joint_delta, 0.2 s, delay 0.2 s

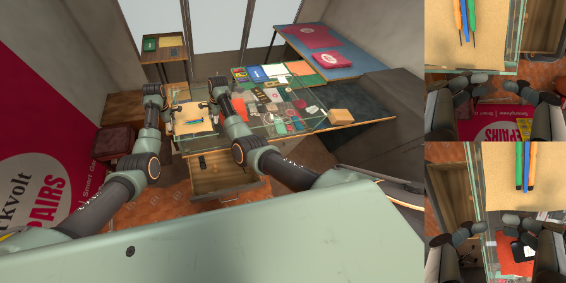R joints 43 -12 56 -4 -99 7, 624 -108 381, 0 7 -100, 100 0 0, 22, tips 0 -20 130, 12 19 131, -12 19 131. L joints 43 -12 56 -5 -99 8, 624 115 381, 0 -8 -100, -100 0 0, 21, tips 0 20 129, 12 -19 131, -12 -19 131. Torso joints 928. Base. Camera 123 -4 997, 51 -10 -85, -19 -98 1

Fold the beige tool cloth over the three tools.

R501496499497501502499t500500500i500500500m500501500 L499503503503499498501t500500500i500499500m500499500 B500499500
